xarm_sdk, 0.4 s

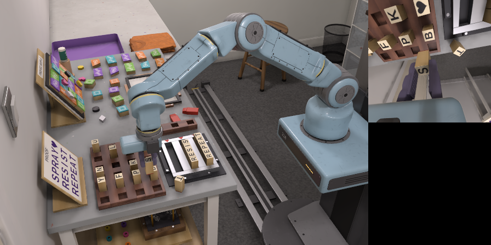R 686 132 94, 1 0 -100, -100 -3 -1, 20. Base. Camera 779 939 794, -18 -79 -58, -97 25 -3
arm.set_servo_cartesian([686.3, 132.1, 93.8, -179.7, 0.1, -88.2])
arm.set_gripper_position(240)
base.move(0.0, 0.0, 0.0)

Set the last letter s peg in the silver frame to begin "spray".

arm.set_servo_cartesian([610.1, 97.0, 87.5, -179.8, 0.2, -88.3])
arm.set_gripper_position(6)
base.move(0.1, -0.1, 0.0)
